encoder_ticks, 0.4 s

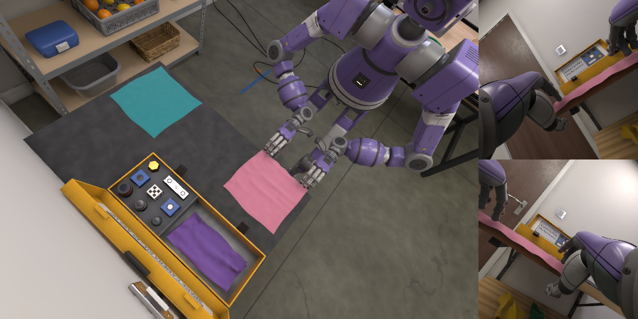R joints 26 32 -70 104 -82 -70 106, 397 -73 791, 79 -1 -62, 62 0 79, 66, tips 15 9 124, 21 101 126, 4 78 125, -13 78 122. L joints 25 37 -68 105 -83 -68 110, 398 98 790, 79 -1 -62, -62 1 -79, 53, tips 15 -22 124, 21 -76 125, 4 -104 125, -13 -79 122. Torso joints 449. Base. Camera 952 -24 1663, -44 -13 -89, -64 74 21
2340,2412,1252,3227,1115,1248,3257,66,15,9,124,21,101,126,4,78,125,-13,78,122,2329,2463,1271,3241,1108,1277,3300,53,15,-22,124,21,-76,125,4,-104,125,-13,-79,122,449,0,0,2048

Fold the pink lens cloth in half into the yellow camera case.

2350,2402,1247,3188,1060,1234,3304,48,15,20,124,21,100,125,4,70,125,-13,75,122,2338,2447,1264,3197,1041,1255,3348,44,15,-24,124,21,-70,125,4,-95,125,-13,-73,122,449,0,0,2048
